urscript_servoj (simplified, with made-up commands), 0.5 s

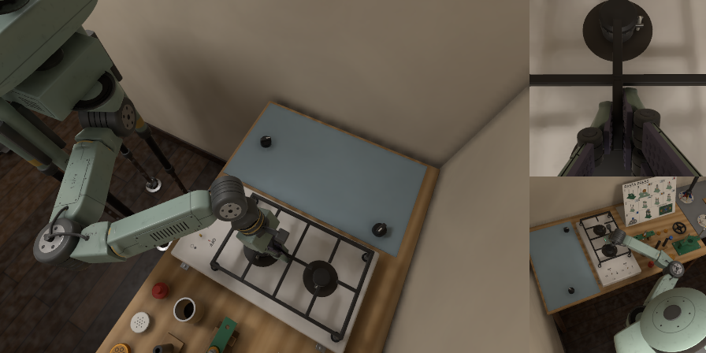R joints 70 92 -76 110 -105 81 45, 793 -141 86, 50 -5 -86, -10 -99 0, 7. Torso joints 604. Base. Camera 835 -303 835, -19 41 -89, 92 39 -2
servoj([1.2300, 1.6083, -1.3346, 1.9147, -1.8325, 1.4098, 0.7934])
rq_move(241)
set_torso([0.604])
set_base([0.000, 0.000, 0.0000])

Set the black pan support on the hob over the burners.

servoj([1.2397, 1.5906, -1.3555, 1.9355, -1.8638, 1.3945, 0.8145])
rq_move(255)
